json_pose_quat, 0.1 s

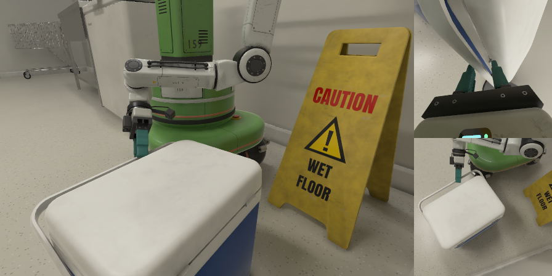R 257 -387 311, 67 -35 -65, 69 -3 73, 38. Camera 789 -575 591, -73 56 -40, 62 79 -2
{"arm": {"position": [0.257, -0.387, 0.311], "rotation": [0.387, 0.698, 0.581, 0.161], "gripper": 0.038}}

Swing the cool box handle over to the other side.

{"arm": {"position": [0.251, -0.395, 0.263], "rotation": [0.417, 0.697, 0.553, 0.186]}}
